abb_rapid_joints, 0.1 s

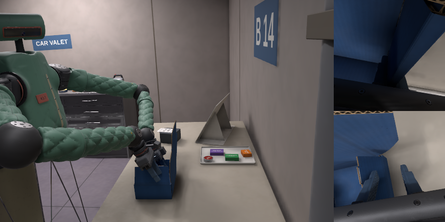R joints 83 49 -106 122 47 -64 -96, 704 -155 935, 44 10 -89, 5 -100 -9, 44. L joints 67 42 -100 116 34 -73 -92, 694 119 830, 46 2 -89, -3 100 1, 9. Torso joints 780. Base. Camera 938 -1210 1497, -16 95 -25, 99 15 -7
T_ROB_R: MoveAbsJ [82.7,49.2,-106.2,121.7,46.7,-63.8,-96.3], vmax, fine, tool0;
T_ROB_R: g_MoveTo 44.2;
T_ROB_L: MoveAbsJ [67.4,42.1,-99.8,115.7,34.3,-73.3,-91.9], vmax, fine, tool0;
T_ROB_L: g_MoveTo 8.9;
Set_torso [779.6];
Set_base [0.0,0.0,0.0];

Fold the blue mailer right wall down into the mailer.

T_ROB_R: MoveAbsJ [83.0,46.3,-107.1,121.9,43.8,-69.7,-93.7], vmax, fine, tool0;
T_ROB_R: g_MoveTo 76.1;
T_ROB_L: MoveAbsJ [67.3,42.0,-99.9,115.9,33.5,-73.7,-91.3], vmax, fine, tool0;
T_ROB_L: g_MoveTo 0.0;
Set_base [0.0,0.1,0.0];
